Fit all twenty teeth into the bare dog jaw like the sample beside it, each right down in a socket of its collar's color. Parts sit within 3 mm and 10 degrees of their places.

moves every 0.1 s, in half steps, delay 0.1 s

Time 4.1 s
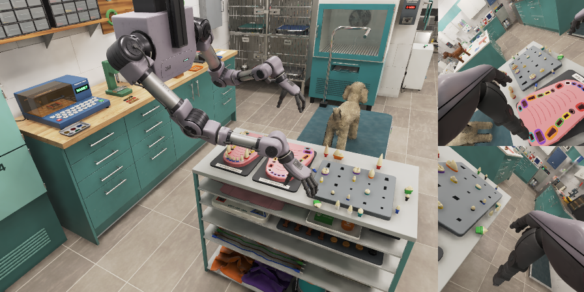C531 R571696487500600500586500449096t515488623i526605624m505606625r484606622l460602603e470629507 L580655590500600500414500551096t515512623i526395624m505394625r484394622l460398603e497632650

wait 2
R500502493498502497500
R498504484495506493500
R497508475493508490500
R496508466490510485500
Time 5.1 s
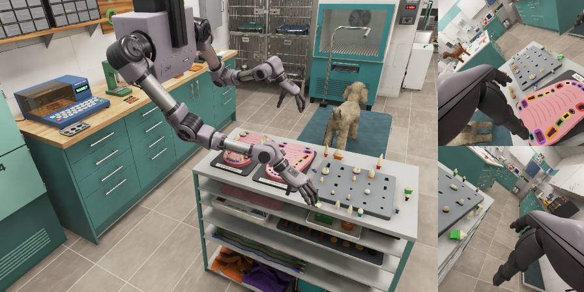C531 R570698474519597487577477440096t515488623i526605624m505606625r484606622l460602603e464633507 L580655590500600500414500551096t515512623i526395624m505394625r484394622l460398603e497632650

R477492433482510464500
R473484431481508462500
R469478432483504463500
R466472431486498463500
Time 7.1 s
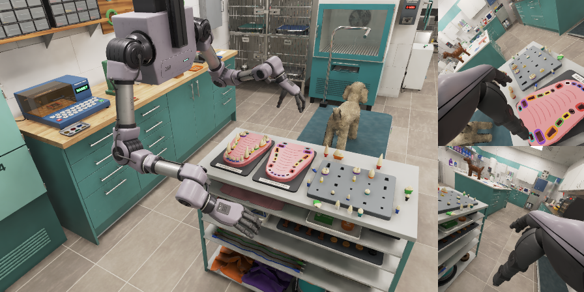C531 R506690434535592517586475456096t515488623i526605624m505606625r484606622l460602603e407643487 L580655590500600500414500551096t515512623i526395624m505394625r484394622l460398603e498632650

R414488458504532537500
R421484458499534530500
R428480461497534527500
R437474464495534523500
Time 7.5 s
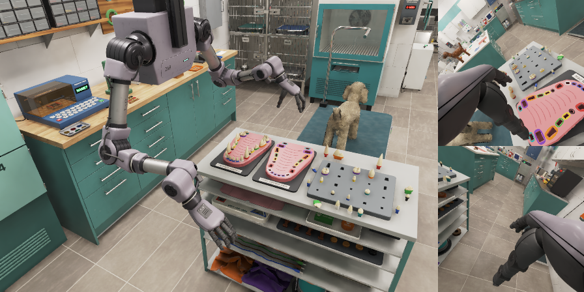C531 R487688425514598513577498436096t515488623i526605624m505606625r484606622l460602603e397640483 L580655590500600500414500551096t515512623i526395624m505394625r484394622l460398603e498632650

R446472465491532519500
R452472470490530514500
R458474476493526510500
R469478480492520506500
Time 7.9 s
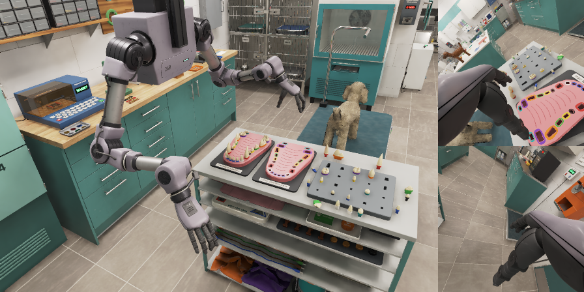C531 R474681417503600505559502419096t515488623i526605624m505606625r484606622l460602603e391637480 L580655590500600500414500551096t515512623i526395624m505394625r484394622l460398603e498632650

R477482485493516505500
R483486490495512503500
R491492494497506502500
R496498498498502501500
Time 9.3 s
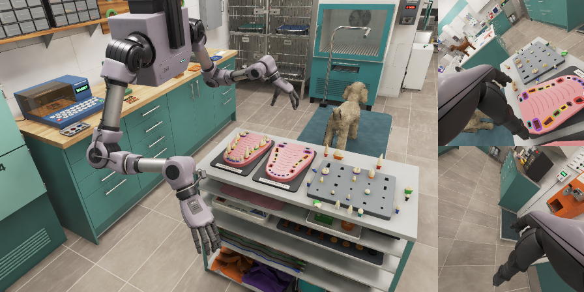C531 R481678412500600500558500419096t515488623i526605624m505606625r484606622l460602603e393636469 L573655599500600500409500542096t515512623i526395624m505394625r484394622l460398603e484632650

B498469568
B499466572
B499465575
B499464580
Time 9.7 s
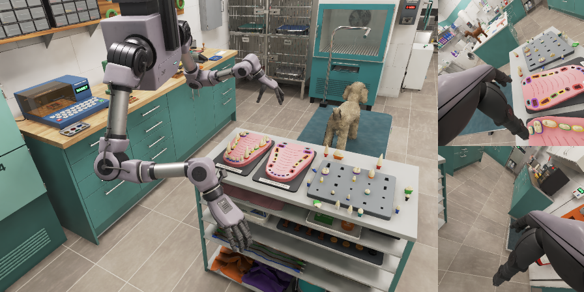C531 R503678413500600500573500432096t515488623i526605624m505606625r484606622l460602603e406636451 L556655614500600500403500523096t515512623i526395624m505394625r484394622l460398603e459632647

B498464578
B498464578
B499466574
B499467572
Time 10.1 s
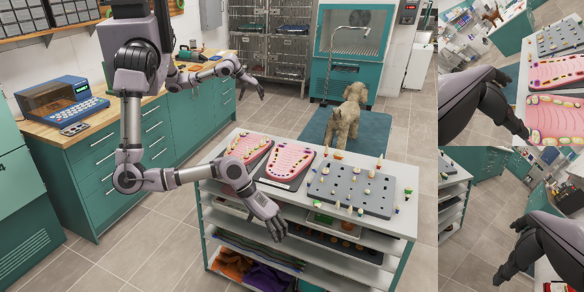C531 R529678420500600500587500451096t515488623i526605624m505606625r484606622l460602603e426636433 L533655627500600499400500499096t515512623i526395624m505394625r484394622l460398603e431632637

B499469567
B498473558
B498478550
B499481542
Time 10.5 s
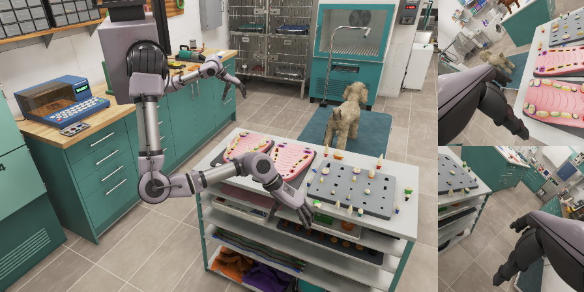C531 R550678430500600500595500470096t515488623i526605624m505606625r484606622l460602603e446636422 L511655634500600500402500479096t515512623i526395624m505394625r484394622l460398603e410632622

B499485532
B499490522
B499495511
B501499505
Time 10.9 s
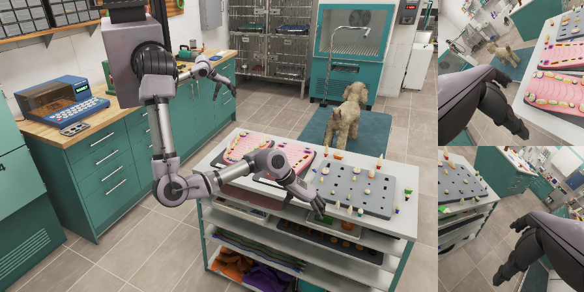C531 R559678437500600500598500480096t515488623i526605624m505606625r484606622l460602603e457636419 L499655636500600500405500468096t515512623i526395624m505394625r484394622l460398603e400632614

B503501510
B505501521
B507500533
B509499542
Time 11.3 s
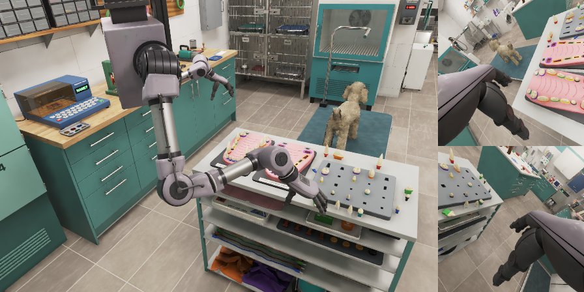C531 R563678443500600500599500484096t515488623i526605624m505606625r484606622l460602603e461636420 L496655639500600500406500465096t515512623i526395624m505394625r484394622l460398603e397632613

B511500552
B513500560
B515500567
B516500571
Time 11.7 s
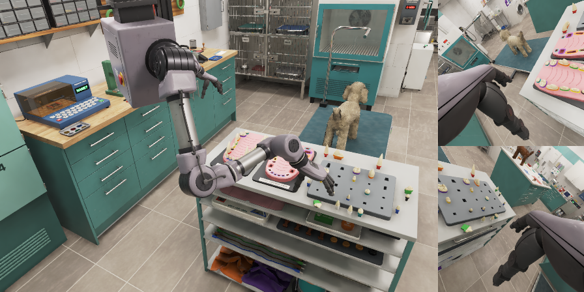C531 R576678466500600500600500499096t515488623i526605624m505606625r484606622l460602603e479636428 L480655650500600500413500451096t515512623i526395624m505394625r484394622l460398603e386632609

B517501575
B517501577
B517501580
B517501579
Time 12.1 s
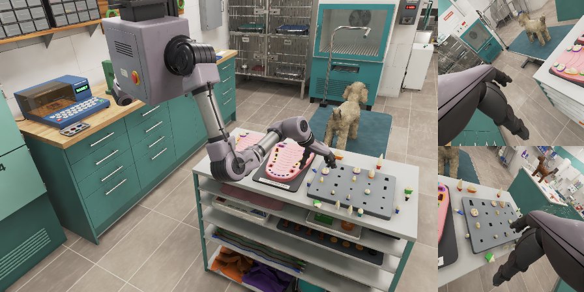C531 R589678504500600500598500521096t515488623i526605624m505606625r484606622l460602603e502636445 L454655662500600500426500433096t515512623i526395624m505394625r484394622l460398603e372632601

B517501577
B516500573
B515500567
B514500562
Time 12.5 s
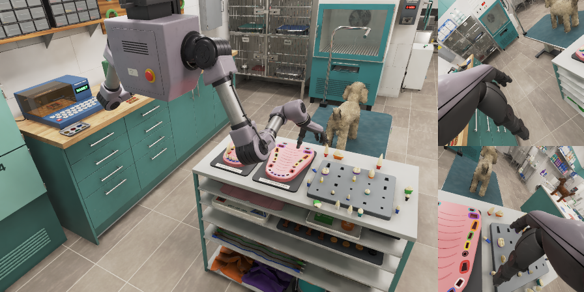C531 R593678546500600500590500543096t515488623i526605624m505606625r484606622l460602603e522636468 L425655668501600500443500418096t515512623i526395624m505394625r484394622l460398603e359632590

B512500555
B510500546
B508500537
B506500526
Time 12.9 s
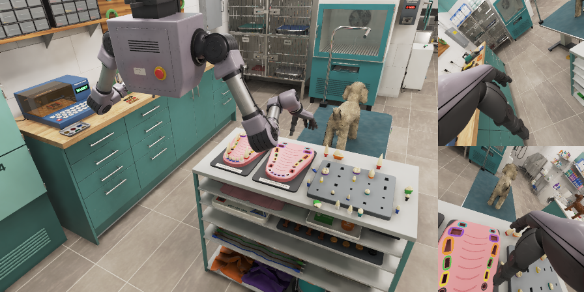C531 R589678575500600500581500558096t515488623i526605624m505606625r484606622l460602603e533636488 L403655667500600500458500409096t515512623i526395624m505394625r484394622l460398603e352632579

B504500515
hold
hold
hold
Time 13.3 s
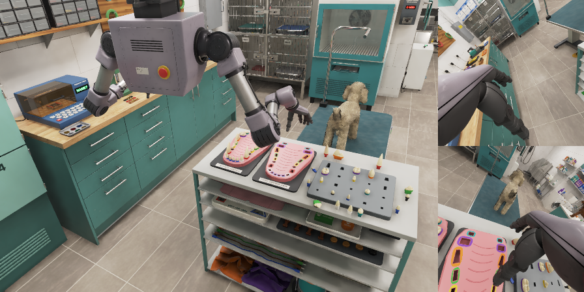C531 R587678585500600500578500562096t515488623i526605624m505606625r484606622l460602603e536636494 L397655667500600500463500407096t515512623i526395624m505394625r484394622l460398603e350632576

hold
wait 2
Rm500490500r500497501
Rm500466493r502477499l503488505
Rm500445471r505443480l509458503
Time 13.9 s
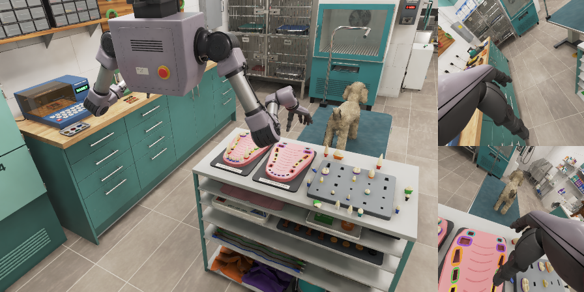C531 R587678584500600500578500562096t515488623i526605624m505604625r484606622l460602603e536636494 L397655667500600500463500407096t515512623i526395624m505394625r484394622l460398603e350632576

Ri500499500m500452457r504441455l512439479
Rm500475462r502464450l509454455
Rl503481457
Rm500498493r500499489
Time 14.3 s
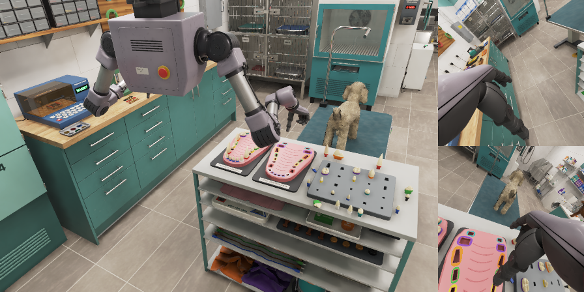C531 R588678584500600500578500562071t515488623i526604625m505545584r489540580l473539583e536636494 L397655667500600500463500407096t515512623i526395624m505394625r484394622l460398603e350632576

Rm500500495r500500495l500500493
R502500496500502500500t500502501i499494501l500500497
R509496481500506500500t500506501i499490501m500500498
R517494458500514500500t500509501i499488501
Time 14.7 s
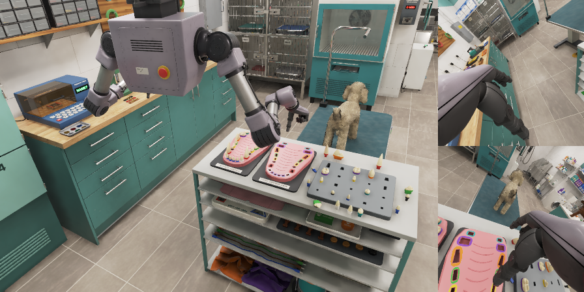C531 R588678584500600500579500562070t515488623i526603625m505544575r489540567l473538560e536636493 L397655667500600500463500407096t515512623i526395624m505394625r484394622l460398603e350632576

R530498425500526500500t500511501i499489500
R541506399500536500500t500511501i499490500
R546508389500538500500i499490500
R546512392500538500500t500504498i499490500
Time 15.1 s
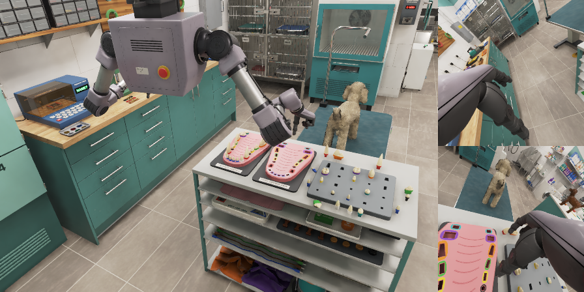C531 R594678569500600500589500547049t515501626i524587626m505543574r489540567l473538559e545624479 L397655667500600500463500407096t515512623i526395624m505394625r484394622l460398603e350632576

R545514397500538500500t500506499i499489500
R543518398500538500500t500508500i500495500
R541520402500536500500t500510500i500495500
R541524399500536500500t500511500i500496500
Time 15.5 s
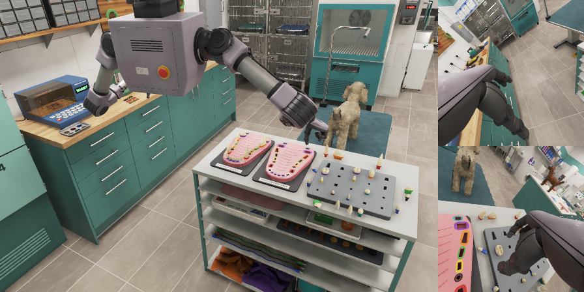C531 R603681546500600500598500520036t515508624i523575626m505543574r489540567l473538559e559599468 L397655667500600500463500407096t515512623i526395624m505394625r484394622l460398603e350632576

R543528395500538503500t500509500
R545530394500538503500t500503500i499493499m500500499r500500499
R546534392500538500500t500498500i500499500m500501500
R546538389499540498500t500501500i500501500m500501500
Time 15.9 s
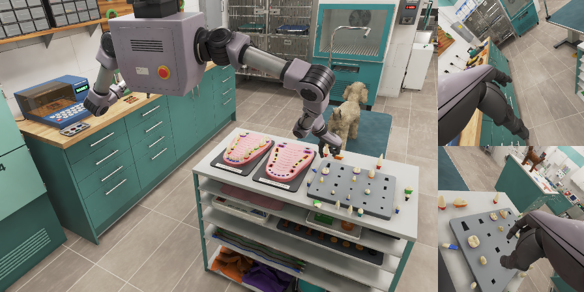C531 R613687523500600500600500493022t515519624i523570625m505543574r489540566l473538559e570580470 L397655667500600500463500407096t515512623i526395624m505394625r484394622l460398603e350632576

R544542390499540498500t500503500m500500501
R546546389500540500500i500502500m500499500
R546548392500538500500
R543552395499538498500
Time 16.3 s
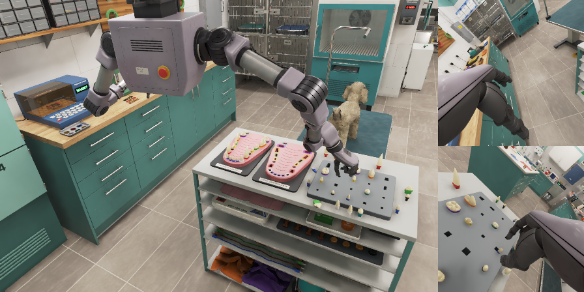C531 R623696499500600501593500464022t515520624i523571625m505544575r489540566l473538559e561589464 L397655667500600500463500407096t515512623i526395624m505394625r484394622l460398603e350632576

R539554406499534498500
R530552422500528500500
R518544453500516500500
R506534481497508500500
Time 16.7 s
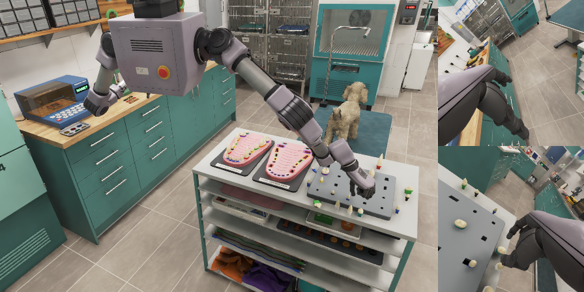C531 R632707478500600501581501441021t515521624i523572625m505543574r489540566l473538559e553606467 L397655667500600500463500407096t515512623i526395624m505394625r484394622l460398603e350632576

R500520497
hold
hold
hold
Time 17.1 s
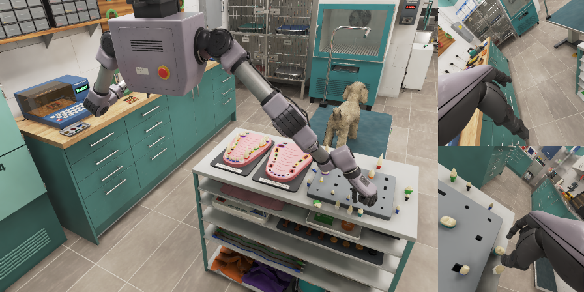C531 R633712476499600500579500439021t515521624i523572625m505543574r489540566l473538559e551612471 L397655667500600500463500407096t515512623i526395624m505394625r484394622l460398603e350632576

hold
R500514497502504499500t500502500i500498500
R503530493502508499500t500505500i500496500
R499542496500508500500i500496500
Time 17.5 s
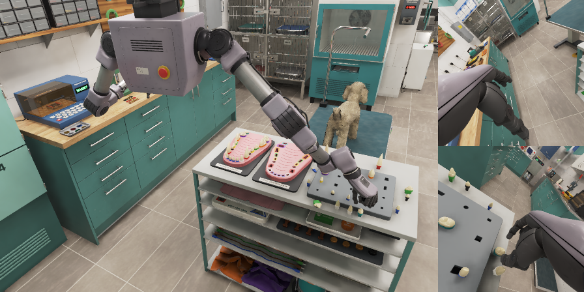C531 R633714475500600500578500437020t515522624i523571625m505543574r489540566l473538559e551614472 L397655667500600500463500407096t515512623i526395624m505394625r484394622l460398603e350632576

R502542499t500505500i500496500
R500534500499502498500t500504500i500496500
R498520501t500504500i500496500
R499510498t500504500i500495500
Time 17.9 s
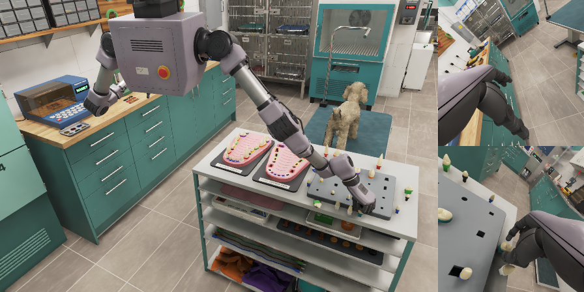C531 R633722475500600500576500435011t515528624i522566625m505543574r489540566l473538559e549623482 L397655667500600500463500407096t515512623i526395624m505394625r484394622l460398603e350632576

Rt500504500i500495500
Rt500504500i500495500
R500496500t500503499i500497499
R500484500t501510497i500491497m500500498r500501498l500500498
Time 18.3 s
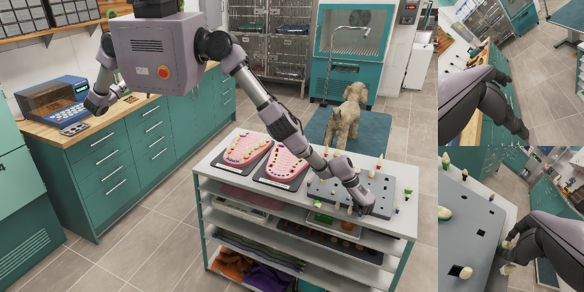C531 R633722475501600500576500435007t515530625i522562626m505543574r489540566l473538559e549624484 L397655667500600500463500407096t515512623i526395624m505394625r484394622l460398603e350632576

R501466504500498500500t502516494i499485494m500500497r500500497
R495444523500492500500t502517494i499484494m500500497r500500497l500500497
R483430549500486500500t502517495i498483494m500500497r500500497
R469446584501476502500t503516495m500500497r500500497l500500498
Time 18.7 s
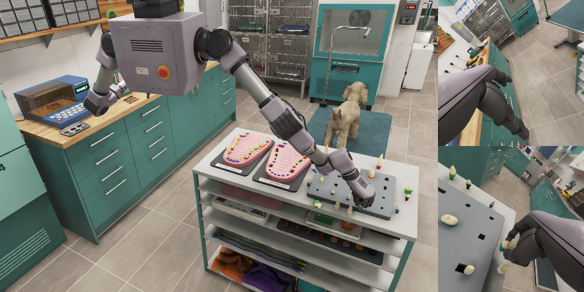C531 R632713478501600500578499438004t514533624i522561625m505543571r489540563l473538557e550617474 L397655667500600500463500407096t515512623i526395624m505394625r484394622l460398603e350632576

R458470611501466502500m500500497r500500497l500500498
R453488624501464502500m500500497r500501497l500500498
R455498620501464502500
R458500623501462502500t505516495m500500497r500501498l500501498
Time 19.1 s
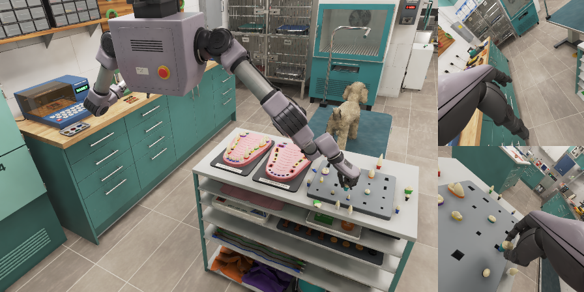C531 R623707501501600500591499458004t513533624i522561626m505543567r488541559l473538554e550610467 L397655667500600500463500407096t515512623i526395624m505394625r484394622l460398603e350632576

R456500625502462499500
R458500623502464499500m500500497r500501498l500501498
R456502625500462500500
R458500623500462500500
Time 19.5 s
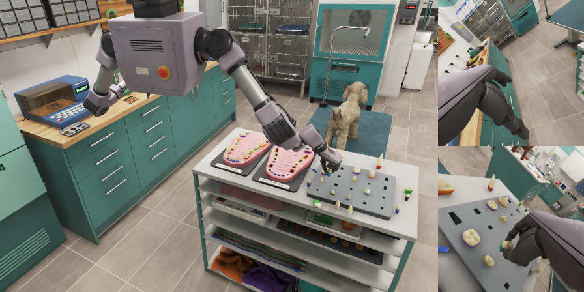C531 R614707528501600500599499485005t514532624i522561626m505543564r488542556l473539552e544620473 L397655667500600500463500407096t515512623i526395624m505394625r484394622l460398603e350632576

R456500622503464500500i499483493m500502499r500501499l500501499
R456500622503464500500
R457500619502464499500
R458500623502462499500
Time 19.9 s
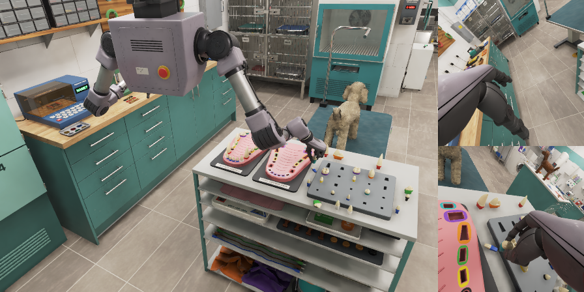C531 R604707555501600501599499513005t514532624i522560625m505545563r488543555l472540551e535633485 L397655667500600500463500407096t515512623i526395624m505394625r484394622l460398603e350632576

R458500621500464500500
R458500623500462500500
R456500622501464502500
R455500620503464500500
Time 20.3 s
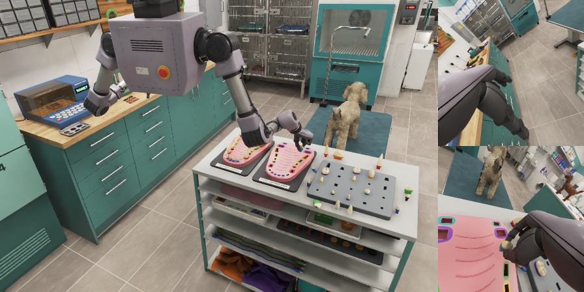C531 R595707582501600501592499540006t514532624i522560625m505545563r488543555l472540551e527642503 L397655667500600500463500407096t515512623i526395624m505394625r484394622l460398603e350632576

R457500619502464499500
R460506609500466500500
R468512594500472500500
R480520558502482499500
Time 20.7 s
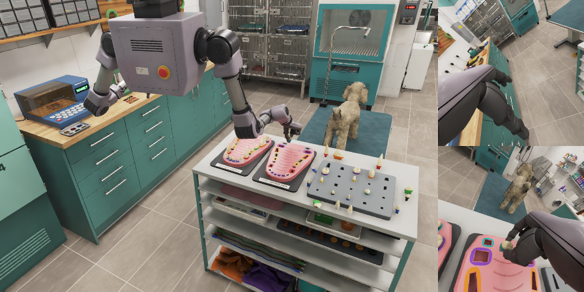C531 R586708607500600501579499562006t514532624i522560625m505545563r488543555l472540551e521644523 L397655667500600500463500407096t515512623i526395624m505394625r484394622l460398603e350632576

R490524527503492500500
R496518505
R500506500500500500500
hold
